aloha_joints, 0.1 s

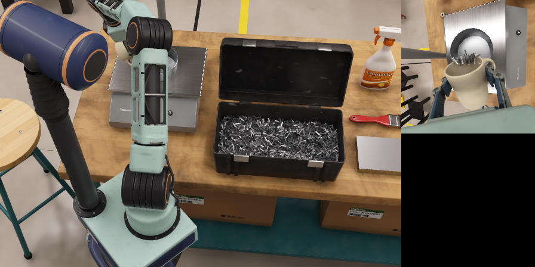R joints -44 46 36 78 -50 64 -51, 362 537 999, 34 1 -94, -54 -81 -21, 73. Torso joints 376. Camera -271 -617 2282, 36 47 -81, 78 -63 -2
[-0.769, 0.798, 0.637, 1.367, -0.878, 1.116, -0.887, 0.53, 0.376]

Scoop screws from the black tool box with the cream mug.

[-0.637, 0.784, 0.716, 1.410, -0.776, 1.016, -0.961, 0.46, 0.376]
